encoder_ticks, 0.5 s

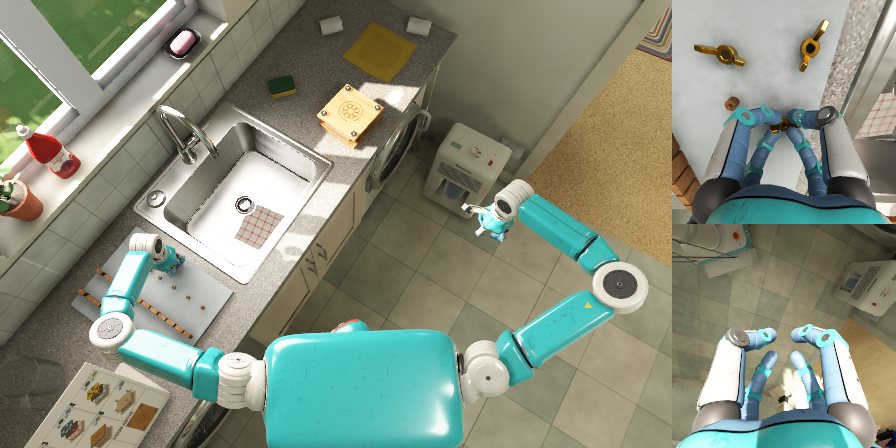R joints 115 84 -117 109 111 -72 96, 418 -382 231, 0 0 -100, 50 -86 0, 26, tips 0 -20 123, 20 0 123, 0 20 123, -20 0 123. L joints 40 84 -61 81 -87 66 21, 408 582 27, 1 0 -100, 96 27 1, 14, tips 0 14 121, 13 0 120, 0 -13 120, -13 0 120. Torso joints 557. Base. Camera -8 30 1438, 36 1 -93, -3 -100 -3
3359,3009,714,3290,3316,1225,3141,26,0,-20,123,20,0,123,0,20,123,-20,0,123,2507,3005,1351,2969,1054,2803,2285,14,0,14,121,13,0,120,0,-13,120,-13,0,120,557,0,0,2048

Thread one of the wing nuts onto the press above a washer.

3360,3008,714,3289,3317,1224,3141,27,0,-20,123,20,0,123,0,20,123,-20,0,123,2525,3005,1320,2964,1062,2790,2284,27,0,19,123,19,0,123,0,-22,124,-20,0,123,556,0,0,2048
